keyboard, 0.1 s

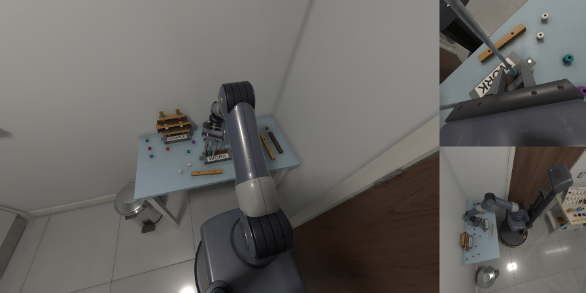R -53 677 480, -21 70 -68, -95 0 30, 34. Base. Head -14 53. Camera 719, 0 79 61, 100 0 0

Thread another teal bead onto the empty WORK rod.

-
